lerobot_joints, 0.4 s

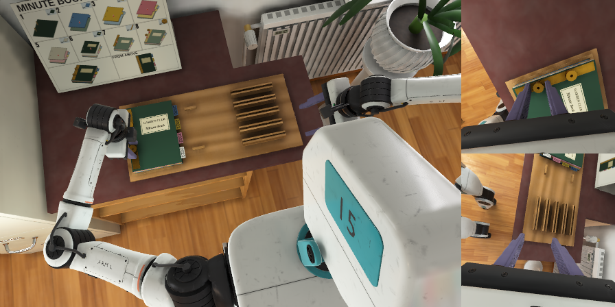R joints 136 44 -137 130 -78 41 161, 392 -126 988, 20 30 -93, 98 0 21, 65. L joints 46 59 -47 94 -110 95 103, 460 385 855, 0 0 -100, 98 -22 0, 35. Torso joints 381. Base. Camera 97 161 1913, 26 -6 -96, -22 -98 0
{"right_j1.pos": 135.9, "right_j2.pos": 44.0, "right_j3.pos": -137.2, "right_j4.pos": 130.3, "right_j5.pos": -78.1, "right_j6.pos": 41.4, "right_j7.pos": 160.7, "right_grip.pos": 51, "left_j1.pos": 46.3, "left_j2.pos": 59.2, "left_j3.pos": -47.3, "left_j4.pos": 94.0, "left_j5.pos": -110.2, "left_j6.pos": 94.7, "left_j7.pos": 103.2, "left_grip.pos": 27, "t1.pos": 381.0, "forward.pos": 0.0, "left.pos": 0.0, "turn_left.pos": 0.0}

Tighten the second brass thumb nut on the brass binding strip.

{"right_j1.pos": 135.8, "right_j2.pos": 43.9, "right_j3.pos": -137.2, "right_j4.pos": 130.2, "right_j5.pos": -78.0, "right_j6.pos": 41.5, "right_j7.pos": 160.6, "right_grip.pos": 51, "left_j1.pos": 43.3, "left_j2.pos": 57.2, "left_j3.pos": -42.4, "left_j4.pos": 93.8, "left_j5.pos": -112.5, "left_j6.pos": 97.2, "left_j7.pos": 156.6, "left_grip.pos": 27, "t1.pos": 381.0, "forward.pos": 0.1, "left.pos": 0.0, "turn_left.pos": 0.0}
